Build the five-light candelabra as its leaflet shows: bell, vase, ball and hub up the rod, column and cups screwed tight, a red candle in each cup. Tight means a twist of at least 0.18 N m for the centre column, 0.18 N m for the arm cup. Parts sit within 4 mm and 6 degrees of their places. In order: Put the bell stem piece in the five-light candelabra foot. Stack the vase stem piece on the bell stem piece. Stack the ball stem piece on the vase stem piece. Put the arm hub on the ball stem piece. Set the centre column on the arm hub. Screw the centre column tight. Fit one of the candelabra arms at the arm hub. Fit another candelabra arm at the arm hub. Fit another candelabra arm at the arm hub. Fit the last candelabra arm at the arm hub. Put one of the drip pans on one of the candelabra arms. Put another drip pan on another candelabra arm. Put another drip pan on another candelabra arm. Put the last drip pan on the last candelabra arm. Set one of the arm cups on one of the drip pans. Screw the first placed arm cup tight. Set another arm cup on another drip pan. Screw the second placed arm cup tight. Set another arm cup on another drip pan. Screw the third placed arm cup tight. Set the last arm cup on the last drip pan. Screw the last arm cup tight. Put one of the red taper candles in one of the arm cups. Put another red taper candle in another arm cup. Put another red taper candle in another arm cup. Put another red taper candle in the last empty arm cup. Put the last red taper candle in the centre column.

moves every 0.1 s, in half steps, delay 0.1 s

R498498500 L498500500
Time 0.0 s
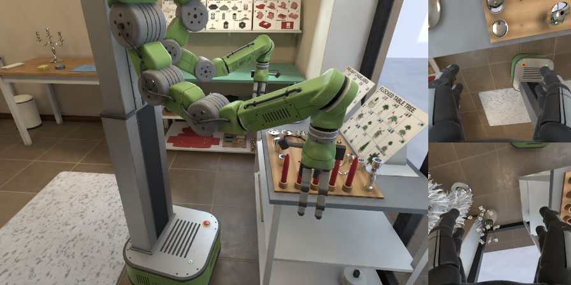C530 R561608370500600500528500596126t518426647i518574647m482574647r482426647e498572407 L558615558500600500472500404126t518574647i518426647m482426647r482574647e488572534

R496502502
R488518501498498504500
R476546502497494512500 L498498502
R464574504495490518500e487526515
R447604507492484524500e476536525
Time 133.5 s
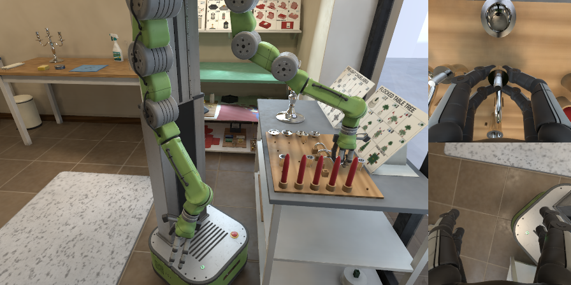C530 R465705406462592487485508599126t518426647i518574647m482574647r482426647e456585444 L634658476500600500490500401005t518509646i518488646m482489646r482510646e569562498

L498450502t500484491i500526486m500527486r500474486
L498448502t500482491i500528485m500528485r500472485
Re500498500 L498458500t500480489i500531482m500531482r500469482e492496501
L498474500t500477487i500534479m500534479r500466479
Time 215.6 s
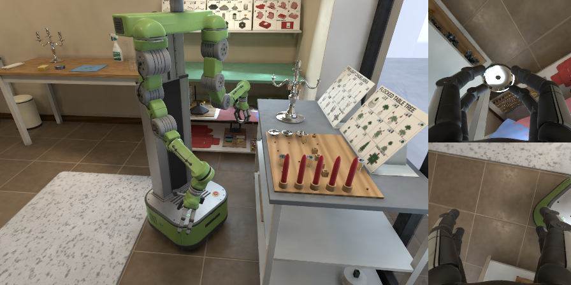C530 R466718454463592487485508599126t518426647i518574647m482574647r482426647e442634516 L550700678500600501428499570040t518525647i518469646m482471646r482525646e510638612

R498468500e502464498 L500468500e502464502
R500474498e502466498 L500472500e500466502
R500480500e502476498 L500480500e500474500
R500488500e500486500 L498488498e500486500
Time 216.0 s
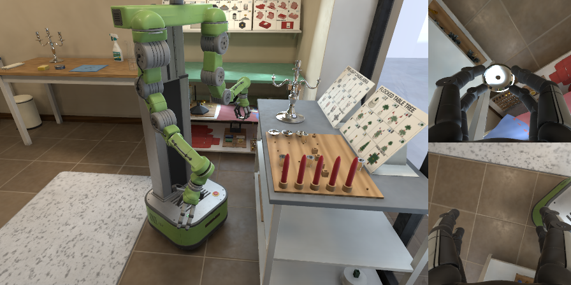C530 R466712454462592487485508599126t518426647i518574647m482574647r482426647e442627516 L550693679500600501428499570040t518525647i518469646m482471646r482525646e510631612

L498494498
hold
hold
hold
R498494500e500496500 L498494500e502496502
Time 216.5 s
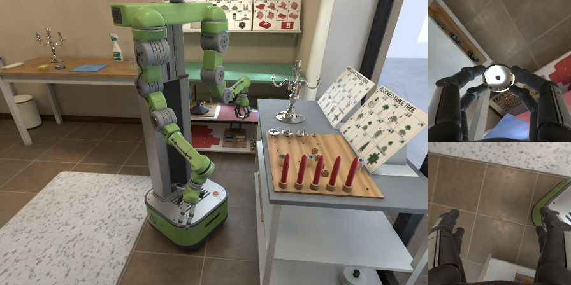C530 R466711454462592487485508599126t518426647i518574647m482574647r482426647e442625516 L550693678500600501428499570040t518525647i518469646m482471646r482525646e510629612

R498486500e500488500 L498486500e502486502
R498474498e500474500 L500472500e502474502
R500462498e500466500 L500460500e502466502
R500452500e498462502 L500450500e502462502
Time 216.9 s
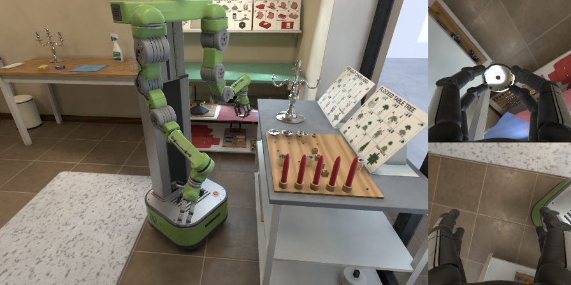C530 R466707454463592487485508599126t518426647i518574647m482574647r482426647e442623516 L550689678499600501428499570040t518525647i518469646m482471646r482525646e510627612

R500454500e498462502 L498454500e500462502
R498462500e500462500 L498460500e500462502
R498464500e500462500 L498462500e500464502
R498462500e500462500 L498462500e502464502
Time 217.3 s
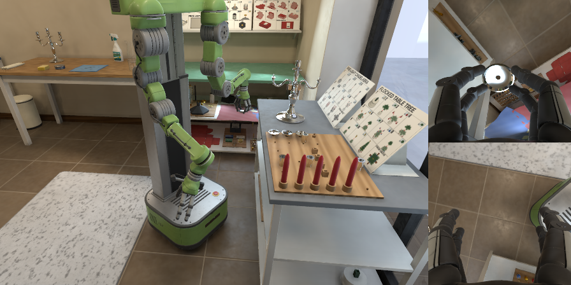C530 R466698454463592487485508599126t518426647i518574647m482574647r482426647e442615516 L550680678500600501428499570040t518525647i518469646m482471646r482525646e510619612

R498462500e500464500 L498462500e500462502
R498464500e500464500 L498462500e500462502
R500464500e500464500 L500462500e502464502
R500464500e500464500 L500462500e502464502
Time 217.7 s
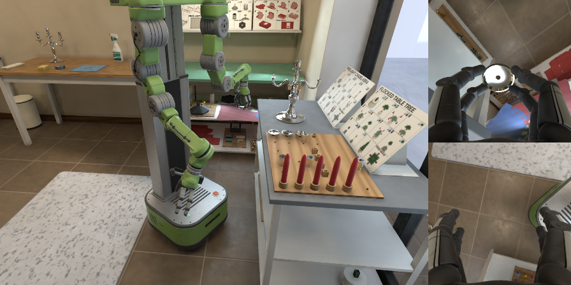C530 R466690454463592487485508599126t518426647i518574647m482574647r482426647e442607516 L550672679500600501428499570040t518525647i518469646m482471646r482525646e510611612

R498464500e500464500 L498462500e500464500
R498464500e500464500 L498464500e500464500
R500466500e500464500 L498466498e500464500
R500464500e500464500 L500464498e500464502
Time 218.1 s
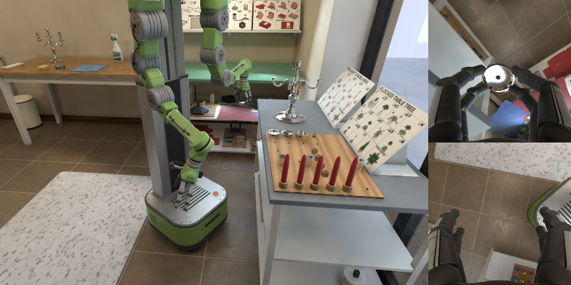C530 R466683454463592487485508599126t518426647i518574647m482574647r482426647e442599516 L550665679500600501428499570040t518525647i518469646m482471646r482525646e510603612

R500462500e500462500 L498462500e500464502
R498462500e500462500 L498460500e502464502
R498464500e500464500 L498460500e500464502
R498466500e500466500 L500464500e502464502
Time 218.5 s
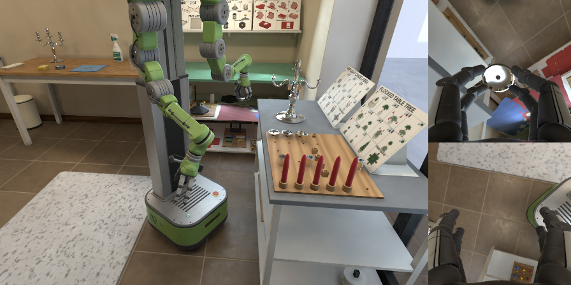C530 R466675454463592487485508599126t518426647i518574647m482574647r482426647e442592516 L550657678500600501428499570040t518525647i518469646m482471646r482525646e510596612

R498470500e502466498 L500470500e502464502
R498480500e502470496 L498478500e500468502
hold
hold
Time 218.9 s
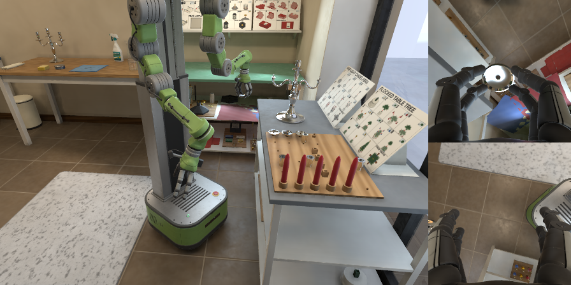C530 R466670454462592487485508599126t518426647i518574647m482574647r482426647e442585516 L550651679499600501428499570040t518525647i518469646m482471646r482525646e510589612

hold
hold
hold
L520480495
L543462493
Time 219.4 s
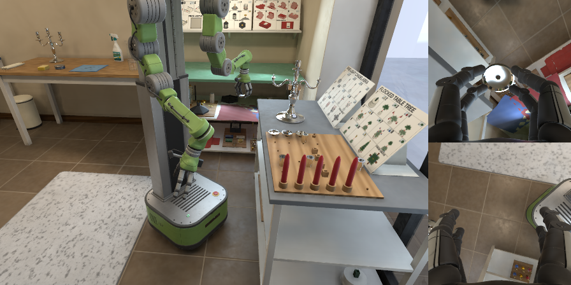C530 R466670454462592487485508599126t518426647i518574647m482574647r482426647e442584516 L550652679500600501428499570040t518525647i518469646m482471646r482525646e510588612

L563442490
L575432487498498500500
L581426485
L581426485
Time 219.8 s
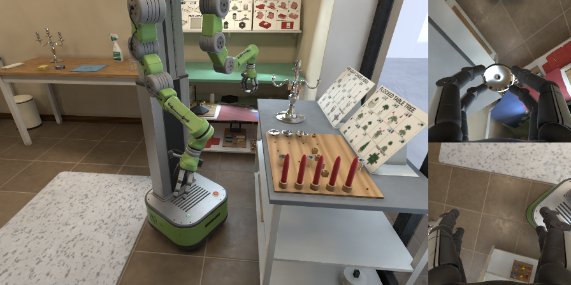C530 R466670454462592487485508599126t518426647i518574647m482574647r482426647e442584516 L561641677500600501428499569040t518525647i518469646m482471646r482525646e515585615

L581424485
L579422483
L579420483498498500500
L579422481
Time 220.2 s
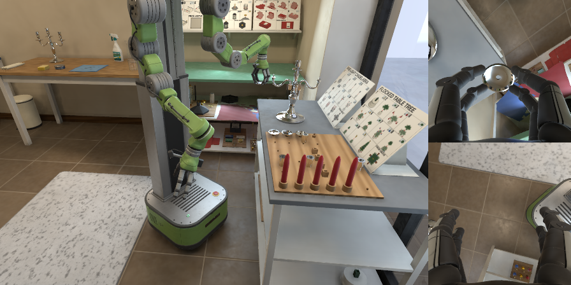C530 R466670454462592487485508599126t518426647i518574647m482574647r482426647e442584516 L579626673499600501428499569040t518525647i518469646m482471646r482525646e525578620

L578424479500498498500
L578424477500498498500
L578426475e557448514
L580428471e561446510
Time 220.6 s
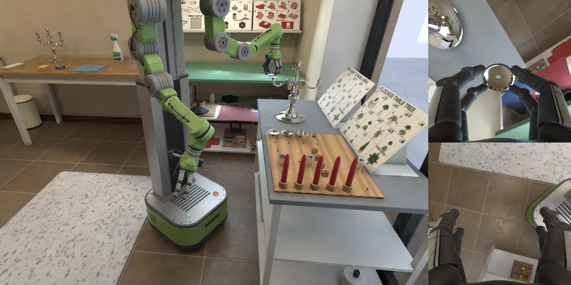C530 R466670454462592487485508599126t518426647i518574647m482574647r482426647e442584516 L596610669499600501427499568040t518525647i518469646m482471646r482525646e537567624

Re500498498 L582434465e562438506
L587440462498498498500
L589454456
R498500500 L589466454500498498500
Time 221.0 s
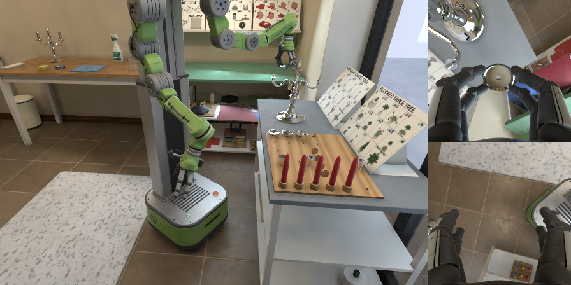C530 R466670454462592487485508599126t518426647i518574647m482574647r482426647e442584516 L614597662499600500426499567040t518525647i518469646m482471646r482525646e550555625

L577480457
L558490464
L529496480
L509498493
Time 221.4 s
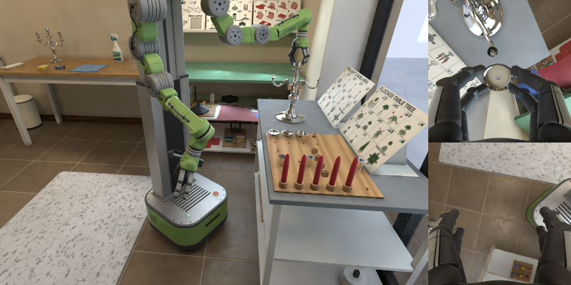C530 R466670454462592487485508599126t518426647i518574647m482574647r482426647e442584516 L631592653499600500425499567040t518525647i518469646m482471646r482525646e562546623

hold
hold
hold
hold
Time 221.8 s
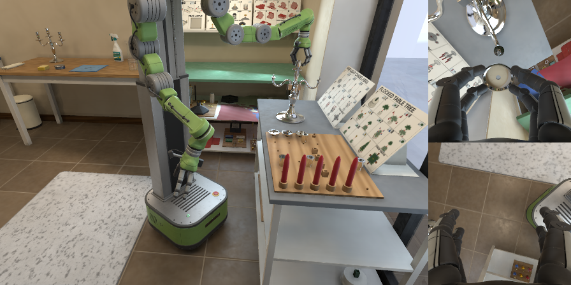C530 R466670454463592487485508599126t518426647i518574647m482574647r482426647e442584516 L632592653500600500425500567040t518525647i518469646m482471646r482525646e562546623

L490500493
L481504485498500500500
L470508472496500500500
L462512463496500500500
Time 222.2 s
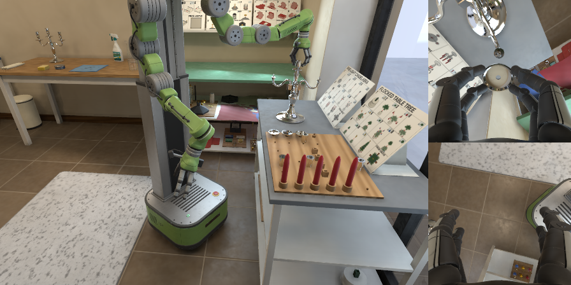C530 R466670454462592487485508599126t518426647i518574647m482574647r482426647e442584516 L630593651500600500425500567040t518525647i518469646m482471646r482525646e561547622

L470516472496500500500
L485518485
L494512496
hold
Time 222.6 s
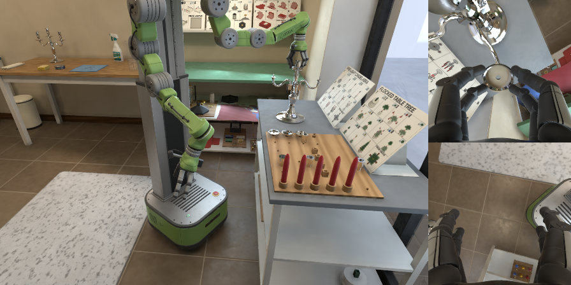C530 R466670454463592487485508599126t518426647i518574647m482574647r482426647e442584516 L625596646501600497425502567040t518525647i518469646m482471646r482525646e555552619

hold
hold
hold
L496498500
